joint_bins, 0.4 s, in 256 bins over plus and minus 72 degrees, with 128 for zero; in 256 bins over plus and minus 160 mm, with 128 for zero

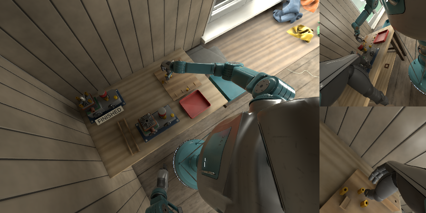R joints 24 44 -28 83 12 -60 60, 525 -446 75, 7 -5 -100, 82 -56 9, 27, tips 15 26 124, 24 69 125, 7 68 125. L joints -5 22 1 138 56 -99 -39, 280 183 173, 0 0 -100, -34 94 0, 64, tips 15 7 124, 15 -100 125, 7 -44 75. Torso joints 406. Base. Camera 303 118 993, 16 -31 -94, -92 -39 -3

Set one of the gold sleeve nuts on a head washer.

128 125 127 123 125 132 129 73 128 128 128 128 128 128 128 128 128 128 128 128 128 128 128 128 172 128 128 128 128 128 128 128 128 128 128 128 128 128
